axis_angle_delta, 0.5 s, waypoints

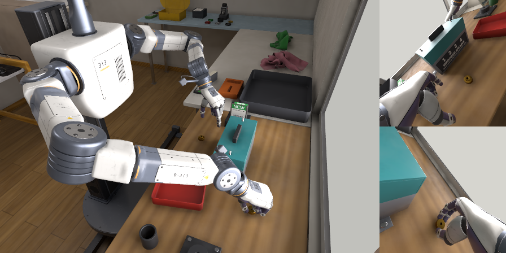R 691 -186 19, 0 0 -100, 88 47 0, 18, tips 14 28 124, 24 61 125, 6 62 125, -10 43 56, -22 42 51. L 448 161 44, -3 -8 -100, -91 41 0, 53, tips 15 0 124, 15 -92 127, 6 -44 74, -10 -40 66, -21 -39 59. Base. Camera 692 -637 659, -31 72 -62, 93 37 -3

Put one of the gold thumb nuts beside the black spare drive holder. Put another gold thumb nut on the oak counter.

right position: 0.0 0.0 -0.3; gripper: 0.3; thumb: 0.2 1.0 -0.2; index: -0.1 -0.6 -0.2; middle: 0.0 -0.3 -0.2; ring: 0.0 0.0 0.0; little: 0.0 0.0 0.0
left position: -1.0 -6.1 0.4; rotation: -0.86 0.25 0.45 33.7; gripper: 2.5; thumb: 0.0 -1.8 0.0; index: 0.0 1.6 -0.2; middle: -0.1 0.1 0.1; ring: 0.0 0.0 0.0; little: 0.0 0.0 -0.1
base: 0.0 0.0 0.0
